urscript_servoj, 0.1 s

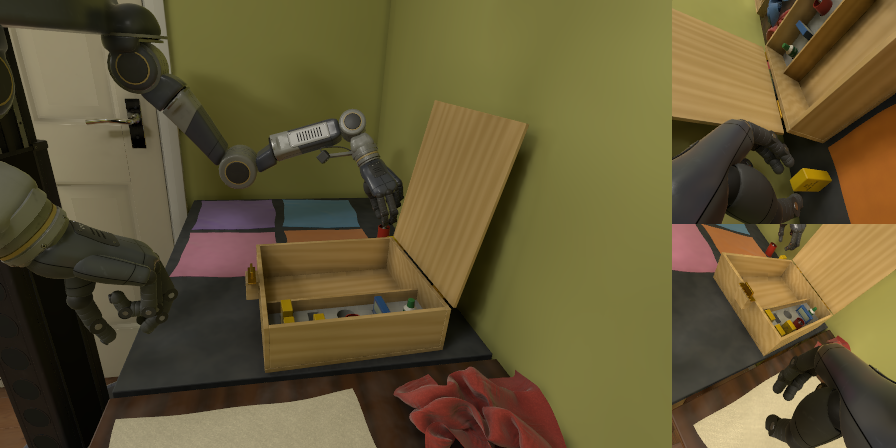R joints 84 32 -42 117 69 -115 -44, 334 -330 183, 0 0 -100, 71 70 0, 23, tips 16 28 125, 24 66 125, 7 66 125, -10 41 66, -21 39 59. L joints 15 46 -7 62 36 -81 -75, 645 225 110, 26 13 -96, -45 89 0, 29, tips 15 -25 124, 23 -69 125, 7 -69 125, -10 -40 66, -22 -39 60. Torso joints 563. Base. Camera 579 -656 469, -5 91 -40, 100 8 5
servoj([1.4727, 0.5498, -0.7400, 2.0421, 1.2020, -2.0111, -0.7736]) # right
rq_move(195) # right
set_thumb([0.016, 0.028, 0.125]) # right
set_index([0.024, 0.066, 0.125]) # right
set_middle([0.007, 0.066, 0.125]) # right
set_ring([-0.010, 0.041, 0.066]) # right
set_little([-0.021, 0.039, 0.059]) # right
servoj([0.2651, 0.8018, -0.1186, 1.0895, 0.6247, -1.4190, -1.3140]) # left
rq_move(178) # left
set_thumb([0.015, -0.025, 0.124]) # left
set_index([0.023, -0.069, 0.125]) # left
set_middle([0.007, -0.069, 0.125]) # left
set_ring([-0.010, -0.040, 0.066]) # left
set_little([-0.022, -0.039, 0.060]) # left
set_torso([0.563])
set_base([0.000, 0.000, 0.0000])

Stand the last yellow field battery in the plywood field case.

set_little([-0.022, 0.039, 0.059]) # right
servoj([0.2483, 0.8205, -0.1190, 1.0044, 0.6274, -1.3550, -1.3420]) # left
rq_move(177) # left
set_middle([0.007, -0.068, 0.125]) # left
set_ring([-0.010, -0.041, 0.066]) # left
set_little([-0.021, -0.039, 0.060]) # left
set_base([0.000, 0.000, 0.0001])
